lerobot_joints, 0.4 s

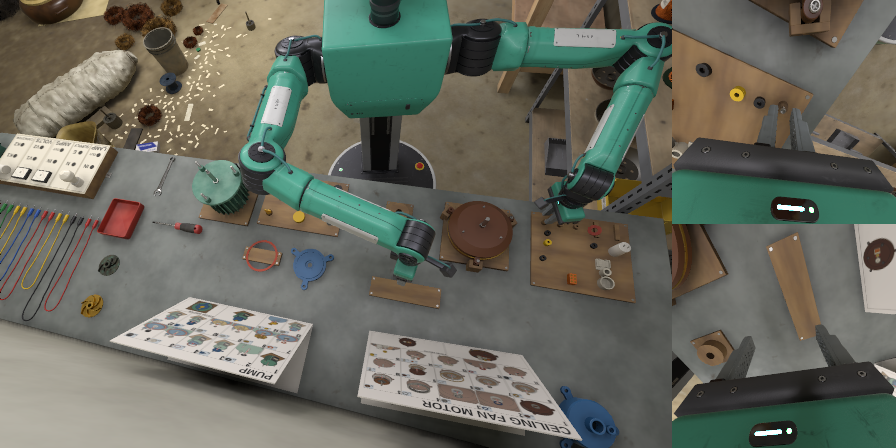R joints 101 8 -103 76 -77 81 -3, 632 46 934, 0 0 -100, 93 -36 0, 80. L joints 101 84 -114 114 -94 78 -56, 458 483 836, 0 0 -100, -100 -6 0, 17. Torso joints 562. Base. Camera 864 -38 1810, -38 -11 -92, -2 99 -12
{"right_j1.pos": 101.0, "right_j2.pos": 7.8, "right_j3.pos": -103.0, "right_j4.pos": 76.3, "right_j5.pos": -76.7, "right_j6.pos": 81.3, "right_j7.pos": -2.5, "right_grip.pos": 73, "left_j1.pos": 101.0, "left_j2.pos": 84.0, "left_j3.pos": -113.6, "left_j4.pos": 113.9, "left_j5.pos": -94.2, "left_j6.pos": 77.5, "left_j7.pos": -56.4, "left_grip.pos": 15, "t1.pos": 562.0, "forward.pos": 0.0, "left.pos": 0.0, "turn_left.pos": 0.0}

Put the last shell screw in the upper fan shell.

{"right_j1.pos": 101.0, "right_j2.pos": 7.8, "right_j3.pos": -103.0, "right_j4.pos": 76.3, "right_j5.pos": -76.7, "right_j6.pos": 81.3, "right_j7.pos": -2.5, "right_grip.pos": 73, "left_j1.pos": 100.0, "left_j2.pos": 83.6, "left_j3.pos": -114.0, "left_j4.pos": 113.5, "left_j5.pos": -94.8, "left_j6.pos": 76.3, "left_j7.pos": -56.1, "left_grip.pos": 15, "t1.pos": 562.0, "forward.pos": 0.0, "left.pos": 0.0, "turn_left.pos": 0.0}
